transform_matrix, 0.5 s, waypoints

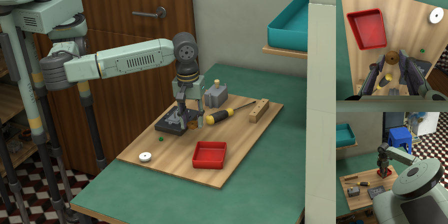R 740 -86 101, -1 1 -100, -98 -19 1, 36. Base. Camera 1503 -1283 1008, -49 70 -52, 85 52 -11
matrix: 0.187 -0.982 -0.008 0.740 -0.982 -0.187 0.006 -0.086 -0.007 0.007 -1.000 0.101; gripper: 0.036
base: 0.000 0.000 0.000

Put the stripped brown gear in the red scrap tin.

matrix: 0.303 -0.953 -0.001 0.812 -0.953 -0.303 -0.004 -0.134 0.004 0.002 -1.000 0.091; gripper: 0.030
